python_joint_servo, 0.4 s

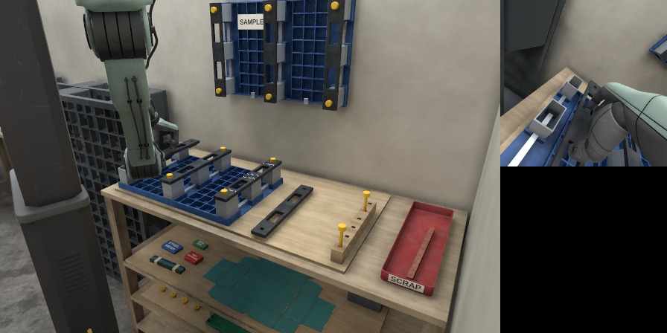R joints -72 22 91 -28 -88 45, 343 556 925, 0 0 -100, 92 38 0, 46, tips 19 11 149, 19 99 150, 8 53 77, -13 51 68. Torso joints 705. Base. Camera -136 -790 1447, 51 76 -40, 83 -56 -3
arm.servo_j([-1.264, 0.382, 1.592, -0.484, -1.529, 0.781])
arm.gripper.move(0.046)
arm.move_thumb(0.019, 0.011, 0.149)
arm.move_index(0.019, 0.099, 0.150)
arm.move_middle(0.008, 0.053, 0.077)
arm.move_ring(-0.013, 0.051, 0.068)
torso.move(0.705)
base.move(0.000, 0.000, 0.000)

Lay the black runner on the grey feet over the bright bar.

arm.servo_j([-1.333, 0.507, 1.433, -0.511, -1.526, 0.855])
arm.gripper.move(0.032)
arm.move_thumb(0.021, 0.036, 0.146)
arm.move_index(0.022, 0.073, 0.146)
arm.move_middle(0.008, 0.054, 0.076)
arm.move_ring(-0.014, 0.051, 0.068)
